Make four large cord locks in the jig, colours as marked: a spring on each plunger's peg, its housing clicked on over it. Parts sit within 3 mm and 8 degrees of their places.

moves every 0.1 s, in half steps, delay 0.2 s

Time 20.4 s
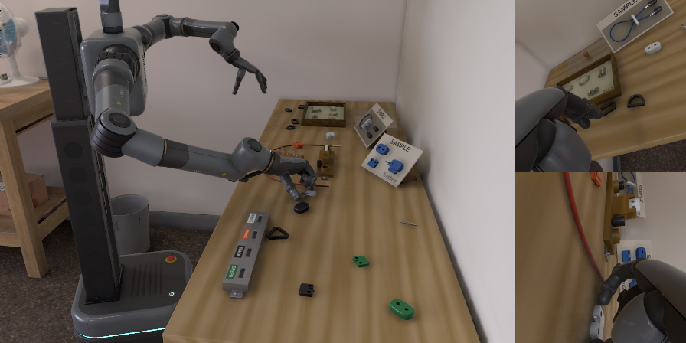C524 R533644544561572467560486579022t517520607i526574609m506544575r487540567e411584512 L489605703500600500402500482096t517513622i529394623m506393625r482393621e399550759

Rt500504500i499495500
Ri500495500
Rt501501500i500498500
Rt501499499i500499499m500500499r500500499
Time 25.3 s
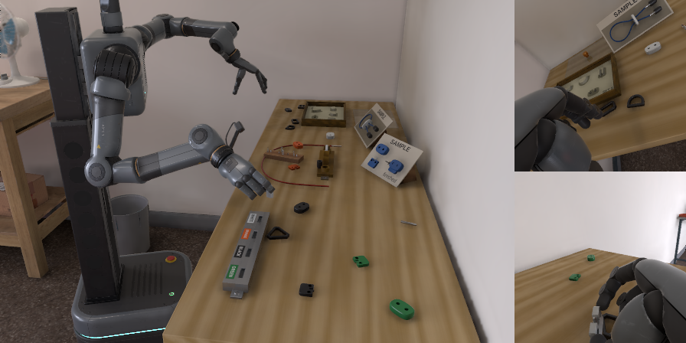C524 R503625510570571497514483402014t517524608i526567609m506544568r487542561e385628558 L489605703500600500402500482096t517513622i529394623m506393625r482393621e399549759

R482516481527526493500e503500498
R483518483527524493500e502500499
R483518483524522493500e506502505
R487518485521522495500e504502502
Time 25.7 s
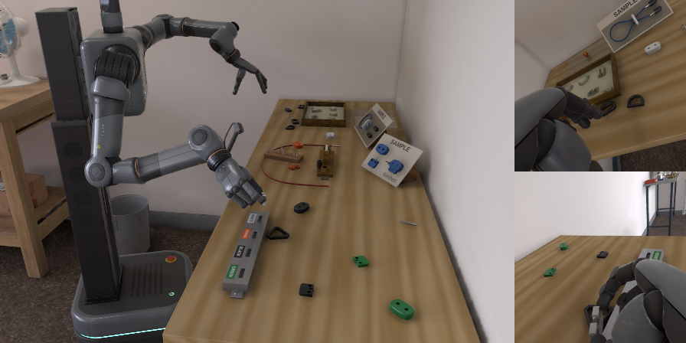C524 R499628505574568498494503400014t517524608i526567609m506544568r487542561e385628557 L489605703500600500402500482096t517513622i529394623m506393625r482393621e399549759

R489514488515516497500e501498492
R493508493510510497500e497496490
R495504496
hold
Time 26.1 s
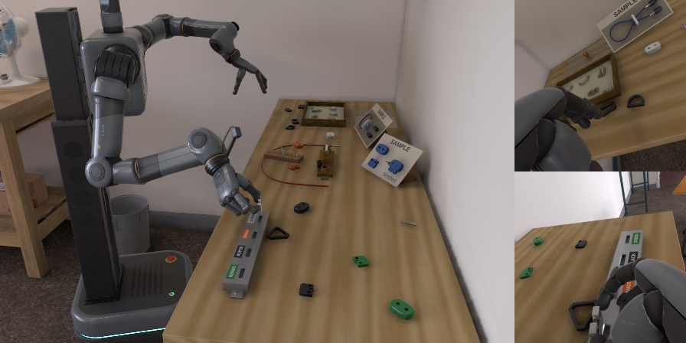C524 R497631503576565497482516403014t517524608i526567609m506544568r487542561e386628557 L489606703500600500402500482096t517513622i529394623m506393625r482393621e399549759

hold
hold
R501502502501502502500
R500506503501504502500
R500508503500504503500
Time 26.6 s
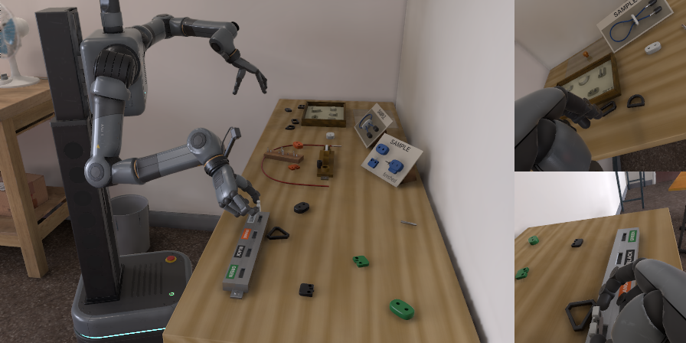C524 R497631503575566497481517403014t517524608i526567609m506544568r487542561e386628557 L489605703500600500402500482096t517513622i529394623m506393625r482393621e399549759

R501508502500504503500
R501508502498506501500
R501510502498506501500
R501510502500504503500
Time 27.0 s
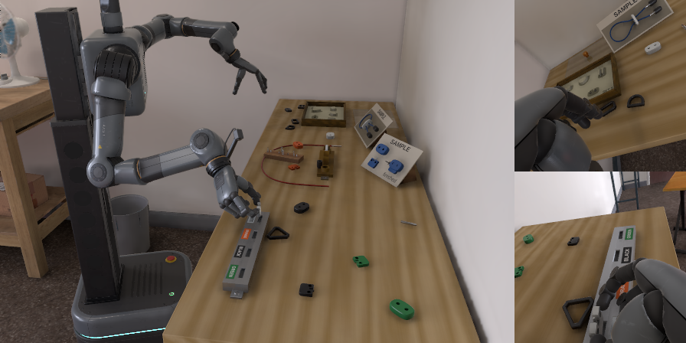C524 R497633503574567494477516404014t517524608i526567609m506544568r487542561e387629558 L489605703500600500402500482096t517513622i529394623m506393625r482393621e399549759

R501510502501504502500
R501508502
R500508500
R500508500
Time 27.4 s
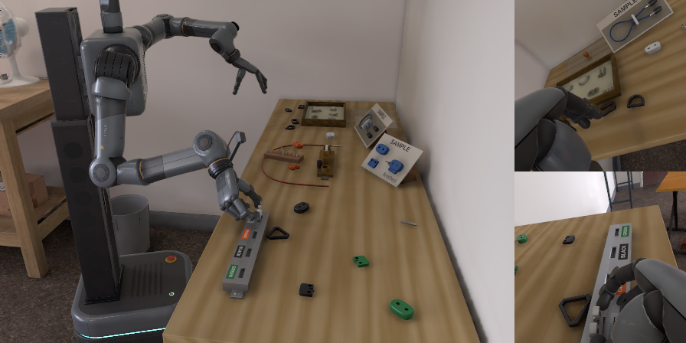C524 R497635503573567491474516405014t517524608i526567609m506544568r487542561e388629559 L489605703500600500402500482096t517513622i529394623m506393625r482393621e399549759

R499508498
R500508500
R500506500
hold
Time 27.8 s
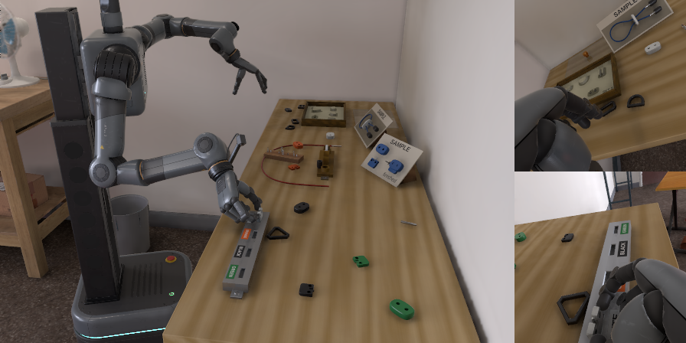C524 R497637503573567491474516405014t517524607i526567609m506544568r487542561e388629560 L489605703500600500402500482096t517513622i529394623m506393625r482393621e399549759

R500502500
hold
hold
Ri500497498
R500502500501498502500t500501500i500496498
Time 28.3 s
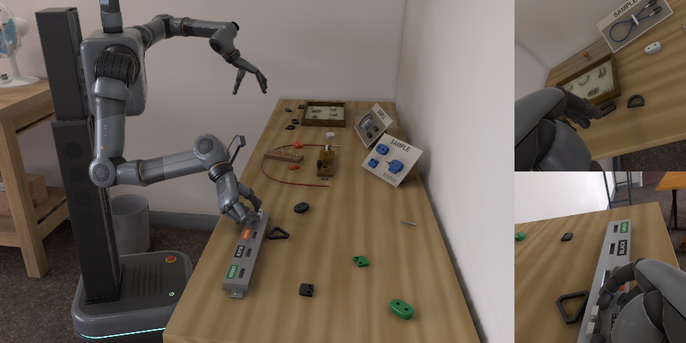C524 R497637503573567491474516405014t517525607i526567609m506544568r487542561e388629560 L489605703500600500402500482096t517513622i529394623m506393625r482393621e399549759

R502502499503496500500i500497499
R502502499503496500500
R500502500504496502500
R500504500
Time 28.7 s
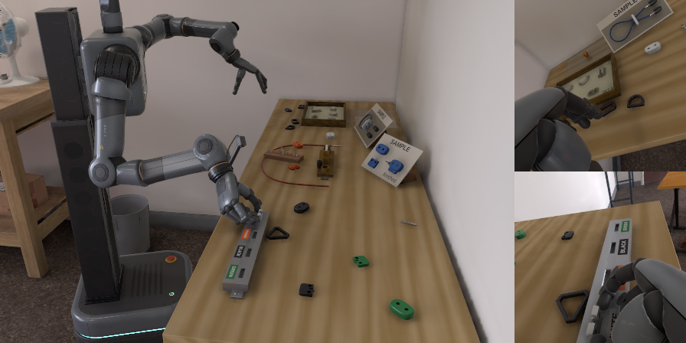C524 R497638503573568494476517404014t517524608i526567609m506544568r487542561e387629559 L489605703500600500402500482096t517513622i529394623m506393625r482393621e399549759

hold
hold
Ri500498499
Rt500501500i500499500
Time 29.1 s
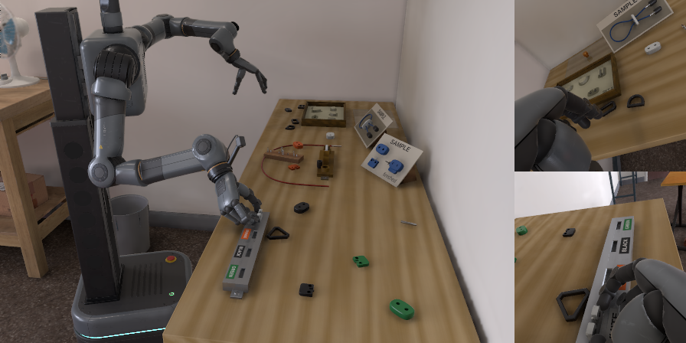C524 R497638503573569496477518404014t517524608i526567608m506544568r487542561e387629558 L489605703500600500402500482096t517513622i529394623m506393625r482393621e399549759

Rt500499500i500501500
Rt500498500
R502502499t500497500i500502500
Rt500497500i500503500
Rt500497500i500503500
hold
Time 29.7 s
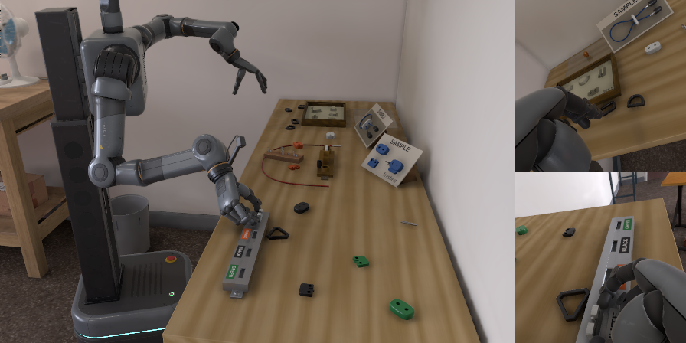C524 R497638503573569496477518404018t517522608i526569609m506544568r487542561e388629558 L489605703500600500402500482096t517513622i529394623m506393625r482393621e399549759

R500500500t500498500i500503500
R497492500m500500503r500499503
R494482502500498500500i500502500m500499504r500499504e493496490
R492466506500494500500m500500506r500499504
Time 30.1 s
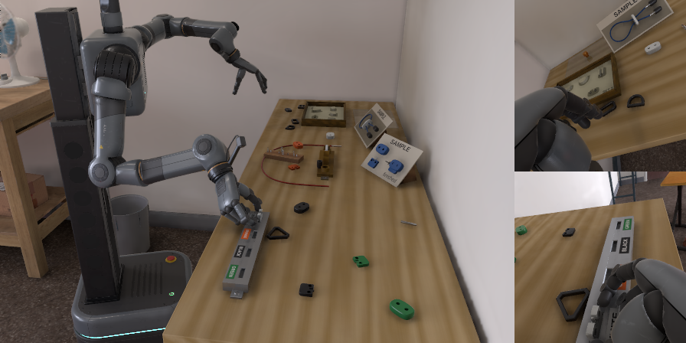C524 R497637503572569496477518404022t517519608i526573609m506543569r487541561e388629558 L489605703500600500402500482096t517513622i529394623m506393625r482393621e399549759

R494456512497490500500t501500500r500500503
R499454523496482501500r500500502
R507458534494476502500t500498500i500502500
R515464541495468503500t500498500
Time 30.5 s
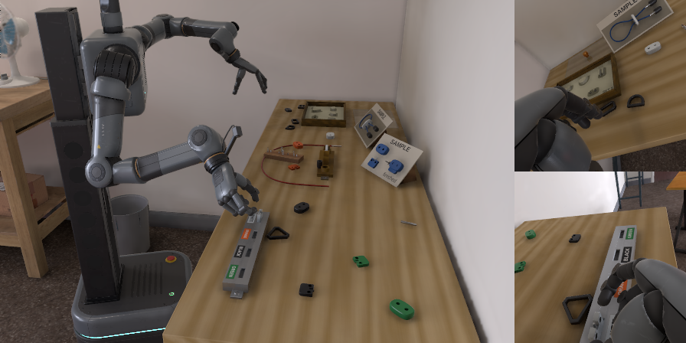C524 R496629506573569500485516402023t517519608i526573609m506543575r487540566e386628556 L489605703500600500402500482096t517513622i529394623m506393625r482393621e399549759

R520468545493464505500e490486468
R519474548492462503500e488484467
R520480549492462503500e492486471
R520482549492462503500e497486472
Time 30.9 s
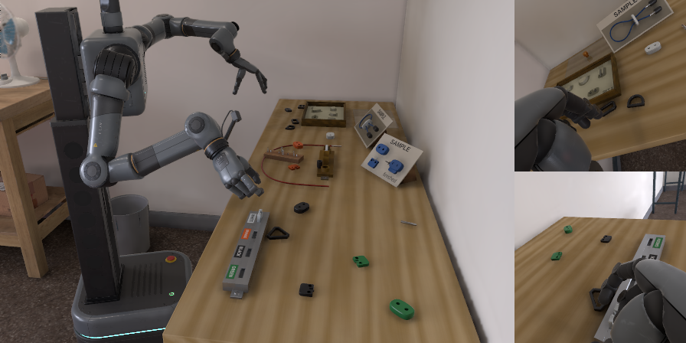C524 R499622516569571515510511401026t517517608i527575609m506543575r487540566e384625550 L489605703500600500402500482096t517513622i529394623m506393625r482393621e399549759

R522486548492462503500e499486471
R522490548494462502500e502486472
R522492548494462502500e505484472
R520494549492462503500e508482470
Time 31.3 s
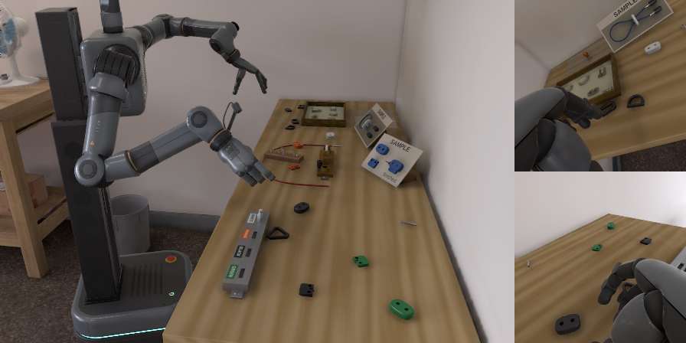C524 R504619528561574529537506407026t517517608i527575609m506543575r487540566e384622544 L489606703500600500402500482096t517513622i529394623m506393625r482393621e399550759

R520494549492464503500
R523496550493462505500
R523496550493462505500
R522498548492462503500
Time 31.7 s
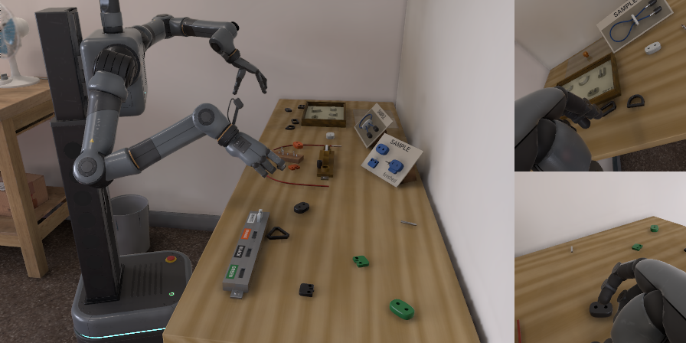C524 R508619539548578541562503422026t517517608i527575609m506543575r487540566e386618537 L489605703500600500402500482096t517513622i529394623m506393625r482393621e399549759

R523500550494464502500
R522500551494464502500
R522498551492462503500
R523500550492462503500
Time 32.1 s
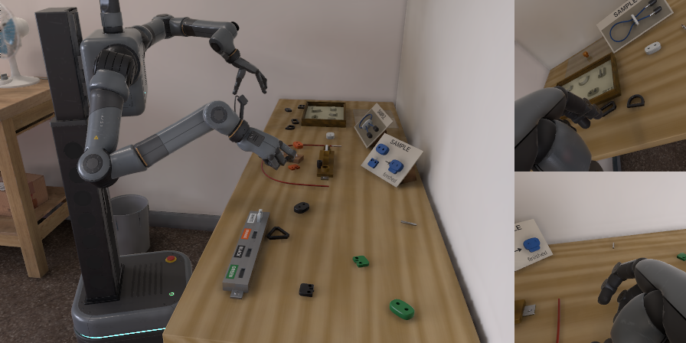C524 R512619550534581548581501442026t517517608i527575609m506543575r487540566e392615532 L489605703500600500402500482096t517513622i529394623m506393625r482393621e399549759

R523502550493464505500
R522504551493464505500
R522506551492462503500
R523510553494462502500
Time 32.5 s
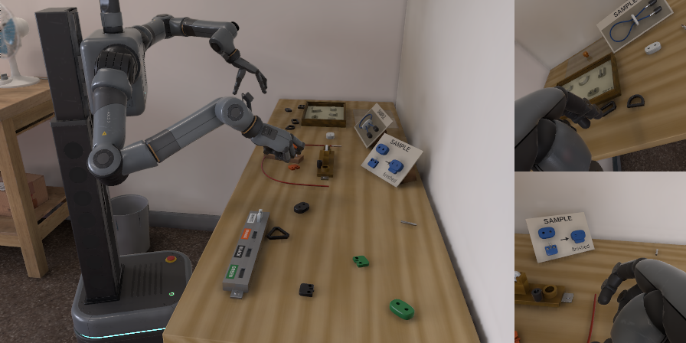C524 R517619562517585551594501467026t517517608i527575609m506543575r487540566e402610527 L489605703500600500402500482096t517513622i529394623m506393625r482393621e399549759

R523514553494462502500
R523518553492464503500
R523524550492464503500
R522532551494464502500
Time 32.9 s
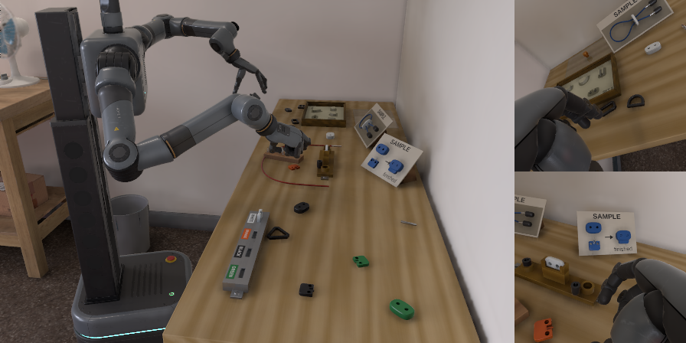C524 R521623573501588548600502495026t517517608i527575609m506543575r487540566e413606525 L489605703500600500402500482096t517513622i529394623m506393625r482393621e399549759

R523540553494464502500
R520544549493466505500
R519542543495470503500
R513532532496478501500
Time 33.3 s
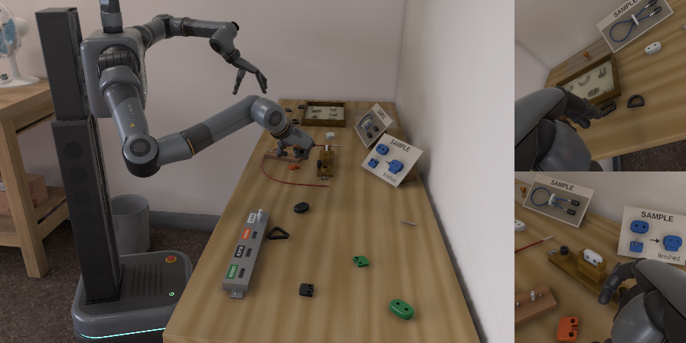C524 R525631584486590542597505522026t517517608i527575609m506543575r487540566e425605529 L489605703500600500402500482096t517513622i529394623m506393625r482393621e399549759

R508520521497486500500
R503510510
R500502503500498500500
hold
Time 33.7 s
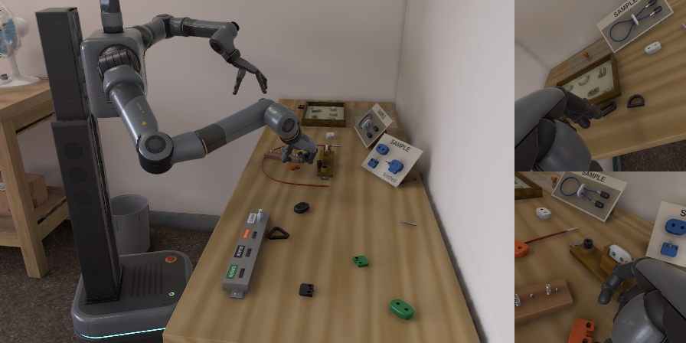C524 R527637589480590538594506534026t517517608i527575609m506543575r487540566e430605532 L489605703500600500402500482096t517513622i529394623m506393625r482393621e399549759

hold
R498510501t500501500
R498520504t500503499i500498499m500500499
R496528505t500502500i500498500m500501500
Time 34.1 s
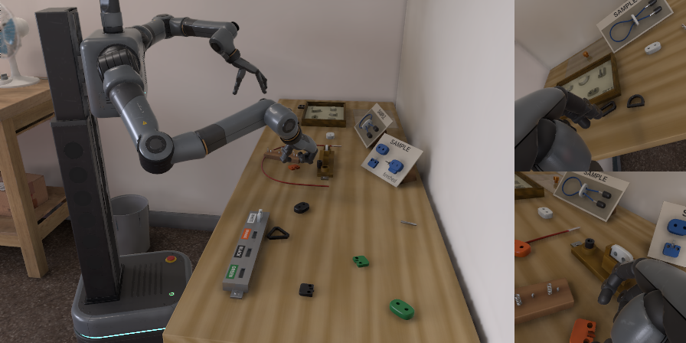C524 R527637589480590538594506534026t517517608i527575609m506543575r487540566e430605532 L489605703500600500402500482096t517513622i529394623m506393625r482393621e399549759

R495530506500502500500t500502500i500498500m500500499
R496528508t501504500i500497500m500500497r500500497
R497520507t501500500i500500501m500500501r500500501
R500512503t500499500r500500501
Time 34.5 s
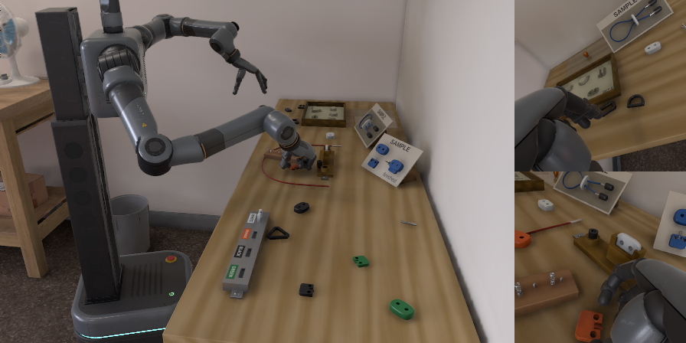C524 R526644591480590538594506533022t517520608i526573608m506544573r487540566e429607533 L489605703500600500402500482096t517513622i529394623m506393625r482393621e399549759

R498508501m500500502
Ri500501500
Ri500502500
hold
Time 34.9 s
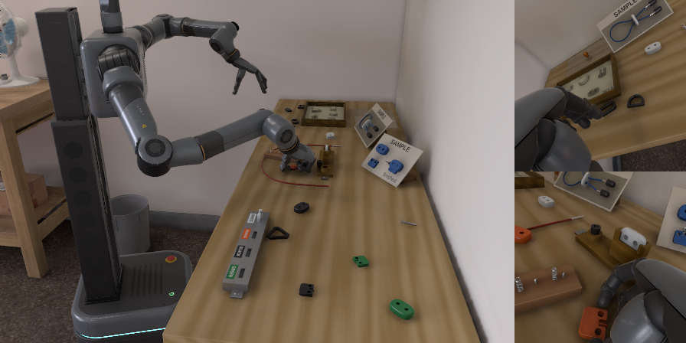C524 R526645591481590538594506533022t518520607i526573608m506544575r487540567e429608534 L489605703500600500402500482096t517513622i529394623m506393625r482393621e399549759

Rt499498500
Rt499501501i500498501
Rt499504501i499496501
hold
Rt500504500i500495500
Ri500495500
Rt500503500i500495500
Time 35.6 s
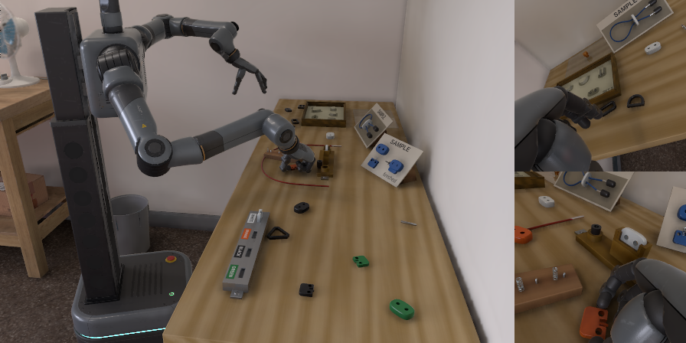C524 R526645591481590538594506533017t518522608i526569609m506544575r487540567e429608534 L489605703500600500402500482096t517513622i529394623m506393625r482393621e399549759

Rt500499500i500499499
Rt500502499i500498498m500500497r500500497
hold
Rt500503500i500496499m500500497r500500497
Rm500500497r500500497
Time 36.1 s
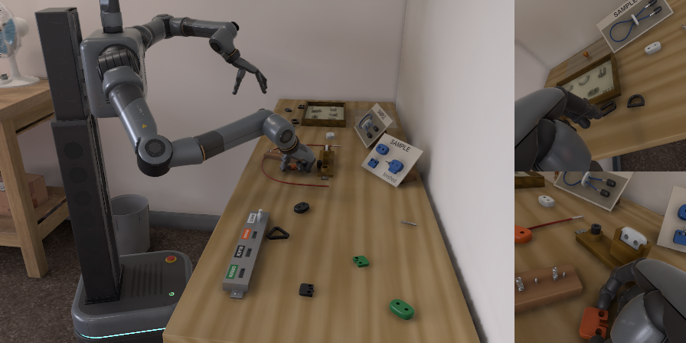C524 R526645591481590538594506533016t518523607i526567608m506544573r487540564e429608534 L489605703500600500402500482096t517513622i529394623m506393625r482393621e399549759

Rm500500497r500500497
Rt499502500m500500497r500500497
R500502500m500500497r500500497
R500494500
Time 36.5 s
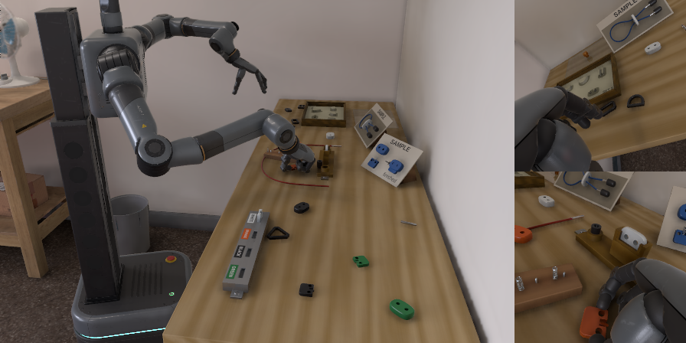C524 R526645591481590538594506533015t518524607i526567609m506544569r487540561e429608534 L489605703500600500402500482096t517513622i529394623m506393625r482393621e399549759

R499484496499500498500m500500497r500501498
R497464485497498495500m500501498
R490448473493494490500t501500499i500498499m500500499r500501500
R485436459488490487500m500500502r500500502
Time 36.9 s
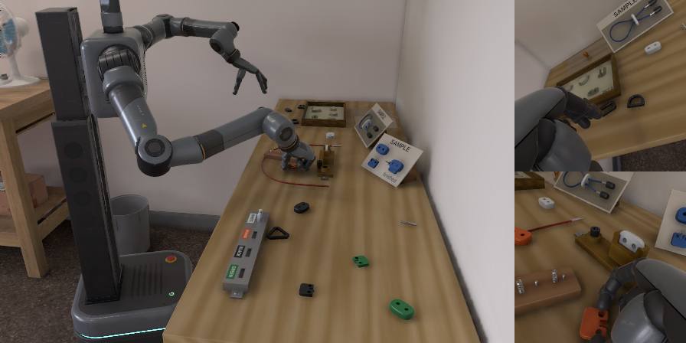C524 R526641590482591537594505534015t517524608i526567609m506544566r487541558e428606532 L489606703500600500402500482096t517513622i529394623m506393625r482393621e399549759

R483432446486488483500
R479436436483488480500m500500502r500500502
R477444430479486478500
R477456426478486476500t500501500
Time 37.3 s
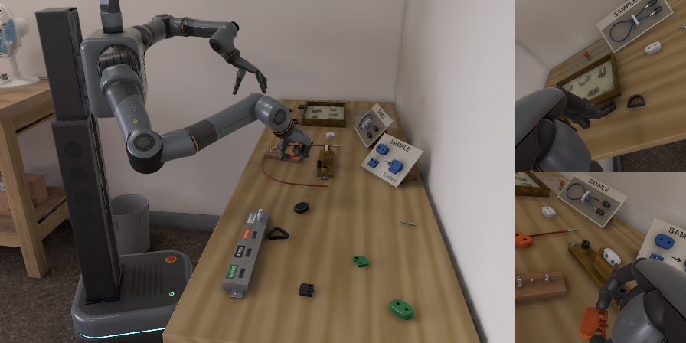C524 R523627578492596526591497541016t518523607i526567609m506544568r487541560e423600524 L489605703500600500402500482096t517513622i529394623m506393625r482393621e399549759

R475466424478486476500t500502499i500496499
R475476424478484476500t500503499m500500499r500500499
R475484424479484478500t500503499i500495499m500500498r500500498
R474490423479484478500
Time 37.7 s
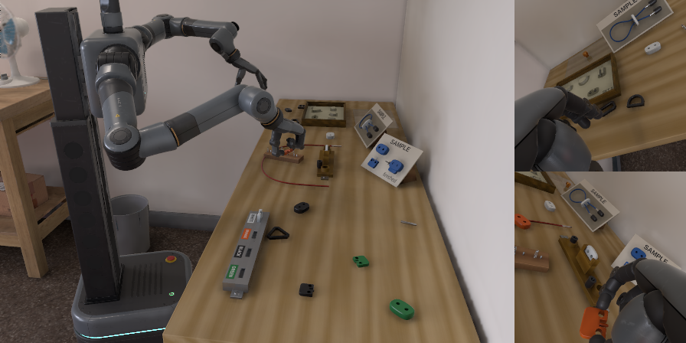C524 R518619561508599509585488552015t517524607i526567609m506544568r487542561e411595517 L489605703500600500402500482096t517513622i529394623m506393625r482393621e399549759

R474494423478484476500i500496499
R474498423478486476500
R474500423478486476500
R475502424478484476500t501501499
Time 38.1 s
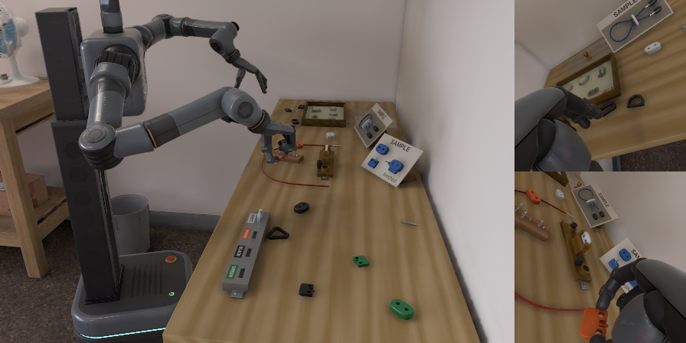C524 R513618543526597495575483564015t517524608i526567609m506544566r487542559e398594515 L489605703500600500402500482096t517513622i529394623m506393625r482393621e399549759

R477504423478484476500i500497499m500500501r500500501e446500504
R476504421478486476500m500500502r500500502e449502507
R473506421478486476500e454508511
R474510423478484476500e459512515
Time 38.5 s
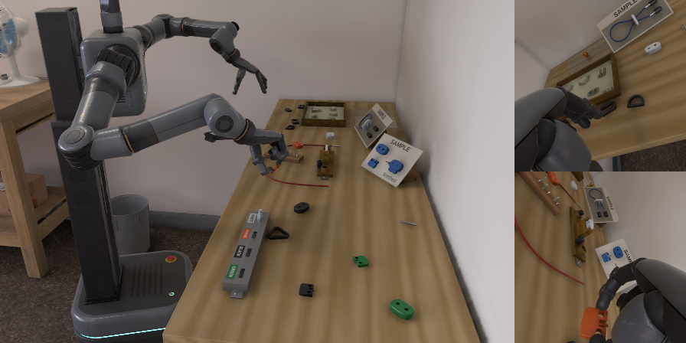C524 R508618526544588484564481575015t517524608i526567609m506544567r487541560e386594516 L489605703500600500402500482096t517513622i529394623m506393625r482393621e399549759

R476514421477484475500e464514516
R476518421477484475500
R476522421480486475500
R475528420478486476500
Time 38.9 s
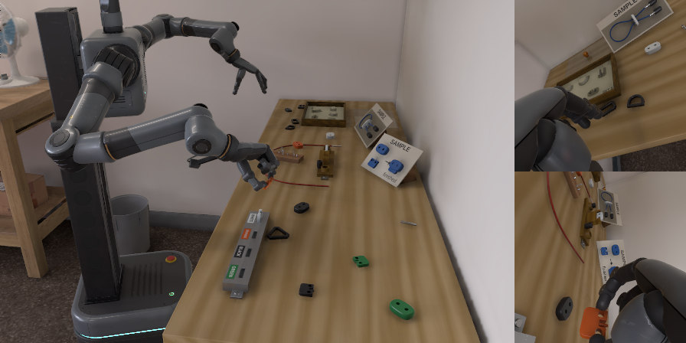C524 R503620508562575477551483584015t518524608i526567609m506544568r487542561e378598519 L489606703500600500402500482096t517513622i529394623m506393625r482393621e399550759

R476534421478486476500
R479536429479486478500
R480534438483488480500
R486526453487490485500
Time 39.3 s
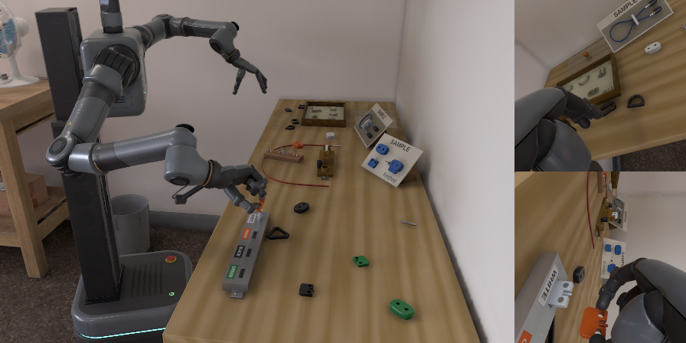C524 R498627491577559474539488591015t518524608i526567609m506544568r487542561e378604524 L489605703500600500402500482096t517513622i529394623m506393625r482393621e399549759

R491518470491494491500
R495510486495498496500
hold
R500498500
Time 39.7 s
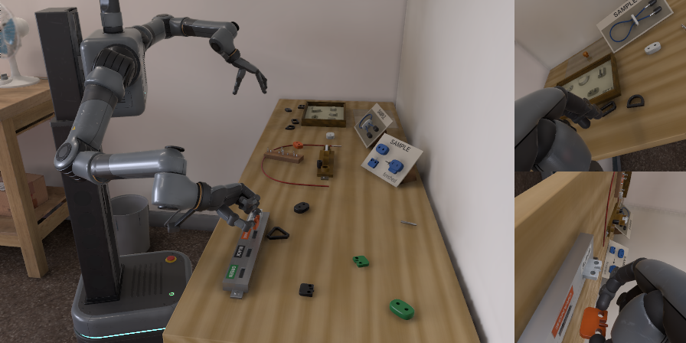C524 R496631484583550475534492594015t518524608i526567609m506544568r487542561e381607525 L489605703500600500402500482096t517513622i529394623m506393625r482393621e399549759

hold
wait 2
R500502500
R499504498504498499500
R498508497507496500500
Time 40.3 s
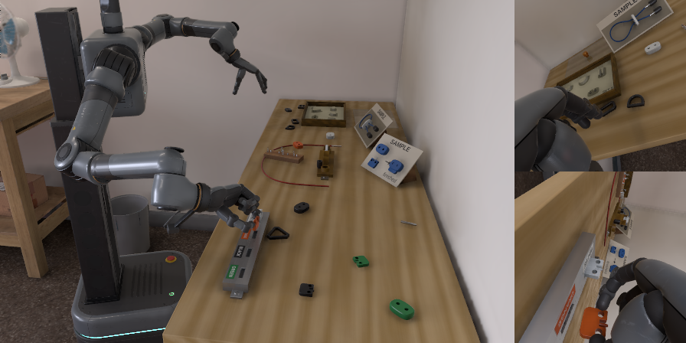C524 R496631484582550474534492594015t518524608i526567609m506544568r487542561e381607525 L489605703500600500402500482096t517513622i529394623m506393625r482393621e399549759

R498510497509496499500
R498510497508496497500
R496510498508498497500
R497510500506498498500
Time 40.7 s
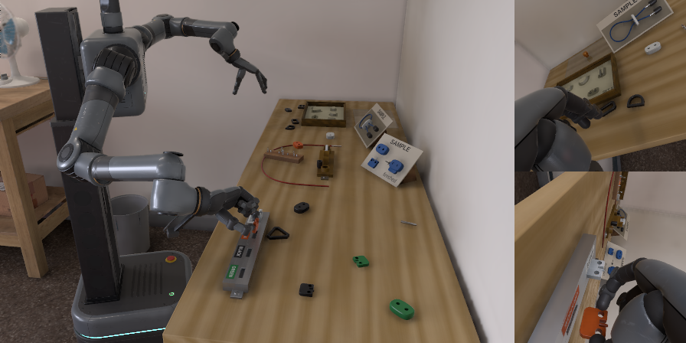C524 R496633483583551479532487594015t518524608i526567609m506544568r487542561e383607525 L489605703500600500402500482096t517513622i529394623m506393625r482393621e399549759

R498510501503498500500
R500510500
R497510500
R497508500
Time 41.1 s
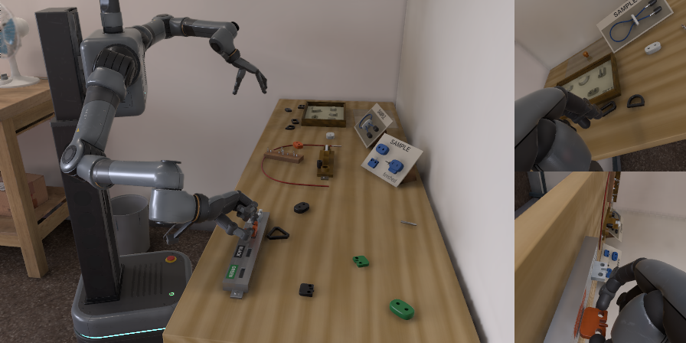C524 R495635483584551482530483594015t518524608i526567609m506544568r487542561e384608526 L489605703500600500402500482096t517513622i529394623m506393625r482393621e399549759

R497506500
R498504501
hold
hold
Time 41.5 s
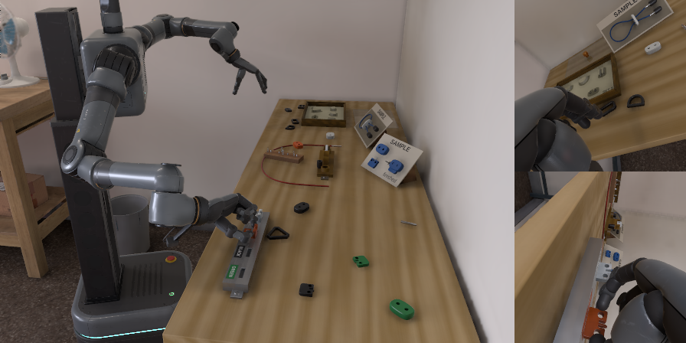C524 R495636483584551482530483594015t518524607i526567609m506544568r487542561e384608526 L489605703500600500402500482096t517513622i529394623m506393625r482393621e399549759

Rt500501500
Rt500501500i500499500
Rt500499500i500501500
Rt500498500i500502500
